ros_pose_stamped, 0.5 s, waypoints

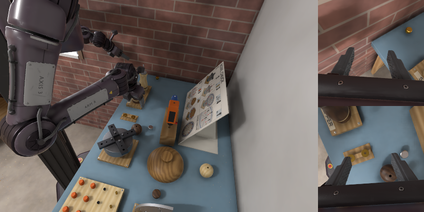R 302 -87 136, 25 17 -95, 56 -83 0, 71. L 393 341 158, 73 16 -67, 22 -98 0, 59. Base. Camera 88 -668 680, 38 63 -67, 89 -45 8
right_pose: {position: {x: 0.3015, y: -0.0866, z: 0.1358}, orientation: {x: -0.944, y: -0.292, z: -0.147, w: 0.044}}
right_gripper: {position: 0.0715}
left_pose: {position: {x: 0.3927, y: 0.3406, z: 0.1576}, orientation: {x: -0.908, y: -0.100, z: -0.405, w: 0.042}}
left_gripper: {position: 0.0589}
base: {forward: 0.0000, left: 0.0000, turn_left: 0.000}

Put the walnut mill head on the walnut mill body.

right_pose: {position: {x: 0.2623, y: -0.1711, z: 0.0825}, orientation: {x: -0.951, y: -0.292, z: -0.099, w: 0.032}}
left_pose: {position: {x: 0.3928, y: 0.3407, z: 0.1573}, orientation: {x: -0.908, y: -0.100, z: -0.404, w: 0.042}}
base: {forward: 0.0000, left: -0.0001, turn_left: 0.000}
